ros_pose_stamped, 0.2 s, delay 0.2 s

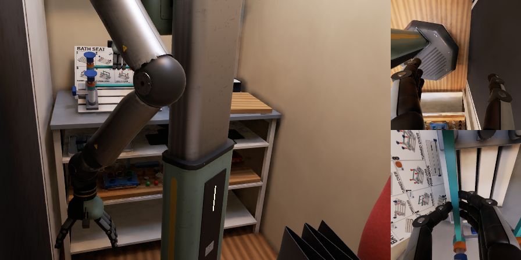R 670 -421 1006, 30 -18 -94, -74 58 -34, 8, tips 0 -14 144, 23 12 147, 0 12 147, -23 12 147. L 76 250 670, 0 2 -100, 66 75 2, 126, tips 0 76 145, 23 -74 147, 0 -74 147, -23 -74 147. Base. Camera -565 708 1301, 52 -78 -35, -82 -57 6
right_pose: {position: {x: 0.6704, y: -0.4206, z: 1.0057}, orientation: {x: -0.436, y: 0.883, z: -0.147, w: 0.097}}
right_gripper: {position: 0.0080}
right_thumb: {thumb_x: 0.0000, thumb_y: -0.0142, thumb_z: 0.1441}
right_index: {index_x: 0.0230, index_y: 0.0116, index_z: 0.1467}
right_middle: {middle_x: 0.0000, middle_y: 0.0116, middle_z: 0.1469}
right_ring: {ring_x: -0.0230, ring_y: 0.0116, ring_z: 0.1468}
left_pose: {position: {x: 0.0760, y: 0.2504, z: 0.6698}, orientation: {x: -0.355, y: -0.935, z: -0.010, w: 0.006}}
left_gripper: {position: 0.1261}
left_thumb: {thumb_x: 0.0000, thumb_y: 0.0757, thumb_z: 0.1449}
left_index: {index_x: 0.0230, index_y: -0.0741, index_z: 0.1465}
left_middle: {middle_x: 0.0000, middle_y: -0.0741, middle_z: 0.1465}
left_ring: {ring_x: -0.0230, ring_y: -0.0740, ring_z: 0.1465}
base: {forward: 0.0000, left: 0.0000, turn_left: 0.000}

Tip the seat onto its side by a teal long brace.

right_pose: {position: {x: 0.7007, y: -0.4427, z: 1.0316}, orientation: {x: -0.424, y: 0.862, z: -0.240, w: 0.142}}
right_gripper: {position: 0.0000}
right_thumb: {thumb_x: 0.0000, thumb_y: 0.0098, thumb_z: 0.1311}
right_index: {index_x: 0.0230, index_y: -0.0039, index_z: 0.1399}
right_middle: {middle_x: 0.0000, middle_y: -0.0040, middle_z: 0.1401}
right_ring: {ring_x: -0.0230, ring_y: -0.0038, ring_z: 0.1401}
left_pose: {position: {x: 0.0753, y: 0.2505, z: 0.6699}, orientation: {x: -0.355, y: -0.935, z: -0.010, w: 0.006}}
base: {forward: 0.0001, left: 0.0000, turn_left: 0.000}
